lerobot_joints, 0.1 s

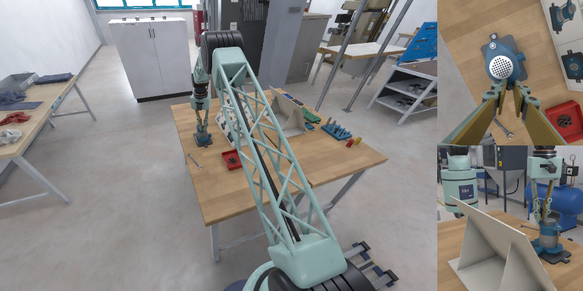R joints 3 61 63 0 56 -153, 1031 -47 151, -1 0 -100, -50 -87 0, 18. Torso joints 281. Camera 60 182 858, 70 -25 -67, -34 -94 0
{"j1.pos": 2.7, "j2.pos": 61.3, "j3.pos": 63.4, "j4.pos": 0.1, "j5.pos": 55.7, "j6.pos": -152.8, "grip.pos": 10, "t1.pos": 280.7}

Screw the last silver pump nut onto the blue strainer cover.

{"j1.pos": 2.7, "j2.pos": 61.4, "j3.pos": 63.4, "j4.pos": 0.0, "j5.pos": 55.6, "j6.pos": -152.6, "grip.pos": 5, "t1.pos": 280.8}
